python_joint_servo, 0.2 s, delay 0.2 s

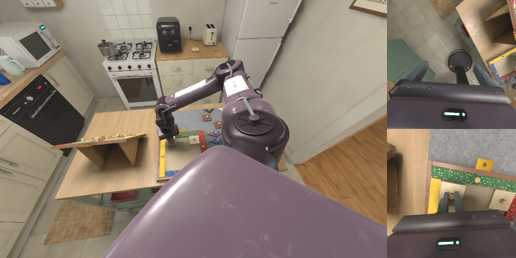R joints 75 65 -104 101 -60 -21 -22, 447 -343 64, 14 -10 -99, -57 -82 0, 13. L joints 147 27 -137 90 -78 48 137, 511 223 451, 0 0 -100, 0 -100 0, 110. Torso joints 915. Base. Head -57 52. Camera 98 -63 719, 33 -51 -79, -84 -54 0
right.servo_j([1.303, 1.128, -1.816, 1.765, -1.043, -0.366, -0.379])
right.gripper.move(0.013)
left.servo_j([2.564, 0.476, -2.386, 1.574, -1.362, 0.837, 2.391])
left.gripper.move(0.110)
torso.move(0.915)
base.move(0.000, 0.000, 0.000)
head.move(-0.995, 0.913)

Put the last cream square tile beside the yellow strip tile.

right.servo_j([1.287, 1.115, -1.820, 1.750, -1.020, -0.372, -0.386])
right.gripper.move(0.008)
left.servo_j([2.563, 0.477, -2.387, 1.573, -1.362, 0.838, 2.390])
